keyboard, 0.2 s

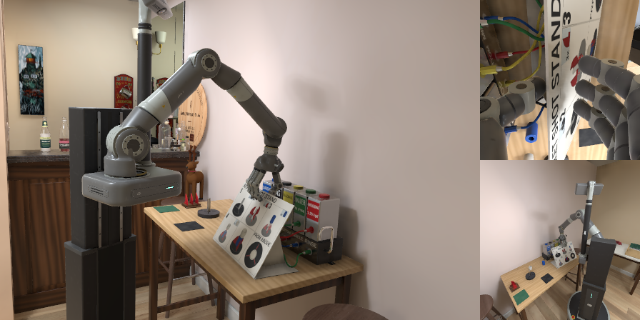R 116 369 1504, -11 99 -5, -91 -12 -40, 34, tips 0 -28 175, 30 29 177, 0 29 177, -30 29 178. Base. Camera 622, 1 15 99, 100 -5 0

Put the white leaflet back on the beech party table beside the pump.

> f2 z6
